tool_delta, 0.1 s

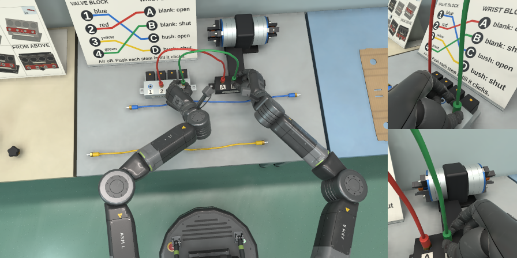R 151 1036 407, -58 76 30, 40 -6 91, 0, tips 18 37 123, 17 60 125, 7 45 62, -10 43 55, -22 42 51. L -35 1037 393, 18 74 65, 91 12 -39, 1, tips 18 -36 124, 17 -59 126, 7 -45 62, -10 -43 56, -22 -42 51. Base. Camera 1949, 0 98 22, 100 0 0

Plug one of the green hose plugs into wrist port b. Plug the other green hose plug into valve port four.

R494498508501498501499t501526488i504473487m500500500r500500500l501500501 L493502508499498500499t500471486i505533484r500500500l500500500 B500500500
